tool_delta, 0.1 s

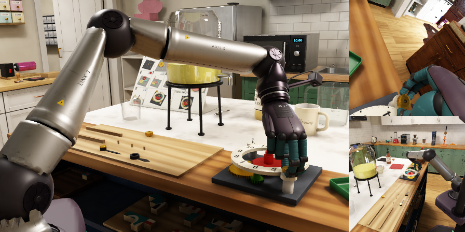R 230 288 657, 0 100 0, 7 0 -100, 20, tips 14 29 124, 24 64 125, 6 63 126, -10 43 56, -22 42 51. Base. Camera 359, -1 25 97, 100 3 0

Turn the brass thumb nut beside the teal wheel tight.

R503499496500500474506t500496500i500504500m500504500r500499500l500500500 B500500500
